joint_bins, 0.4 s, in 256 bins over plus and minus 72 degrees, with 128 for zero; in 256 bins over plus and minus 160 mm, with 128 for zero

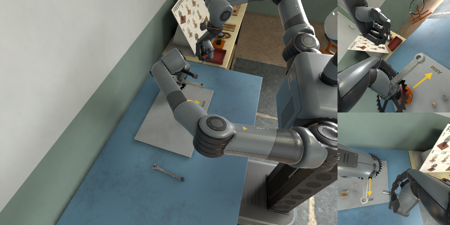R joints 97 99 -83 117 -76 84 -96, 440 -217 1035, -26 43 -86, 65 -59 -49, 0, tips 18 35 108, 25 54 109, 6 44 68, -13 41 60. L joints 94 34 -85 73 -54 52 125, 536 -138 968, 13 -1 -99, 16 99 1, 14, tips 17 -32 123, 25 -62 125, 6 -62 124, -14 -43 56. Torso joints 579. Camera 403 590 1682, 16 -59 -79, -97 -23 -3

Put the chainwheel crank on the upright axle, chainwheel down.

128 128 128 128 128 128 128 0 128 128 128 128 128 128 128 128 128 128 128 128 126 127 128 126 129 128 127 0 128 128 128 128 128 128 128 128 128 128 128 128 128
